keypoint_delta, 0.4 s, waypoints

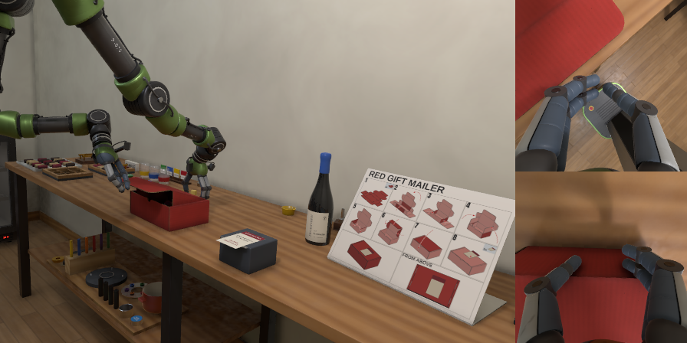R -213 392 1460, -4 100 -4, 80 0 -60, 59, tips 0 -38 146, 12 38 146, -12 39 147. L -419 319 1261, 47 88 -7, 0 -8 -100, 4, tips 0 11 146, 12 -10 147, -12 -10 147. Base. Camera 463, 1 19 98, 100 -7 0

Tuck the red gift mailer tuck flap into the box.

R491499511495501501505501499t500498499i500500500m500500500 L520516526498499494497501503t500500500i500500500m500500500 B500500500
